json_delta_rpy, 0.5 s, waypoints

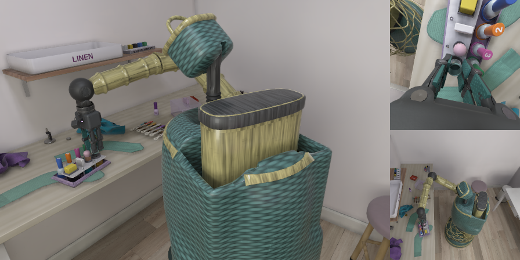R 467 307 88, 0 -1 -100, 87 49 0, 25. Base. Camera -613 392 597, 81 -40 -42, -46 -89 -4

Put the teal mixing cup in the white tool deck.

{"arm": {"position": {"x": -0.6, "y": 0.3, "z": -17.9}, "grip": 0.21}}
